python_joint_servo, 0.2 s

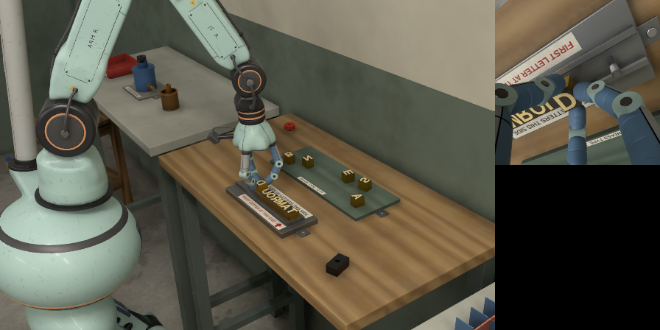R joints 23 15 128 3 29 -53, 327 -156 53, 0 -4 -100, 89 46 -2, 16, tips 0 -22 146, 4 2 146, -19 11 146. Torso joints 269. Base. Camera -289 -1203 756, 43 76 -48, 85 -53 -8
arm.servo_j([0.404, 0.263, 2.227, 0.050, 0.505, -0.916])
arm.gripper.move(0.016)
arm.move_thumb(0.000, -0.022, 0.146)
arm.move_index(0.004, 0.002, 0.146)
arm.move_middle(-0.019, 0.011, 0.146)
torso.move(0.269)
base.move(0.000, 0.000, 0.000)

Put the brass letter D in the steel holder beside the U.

arm.servo_j([0.403, 0.283, 2.230, 0.051, 0.481, -0.916])
arm.gripper.move(0.001)
arm.move_thumb(0.000, -0.016, 0.144)
arm.move_index(0.001, -0.001, 0.144)
arm.move_middle(-0.012, 0.005, 0.143)
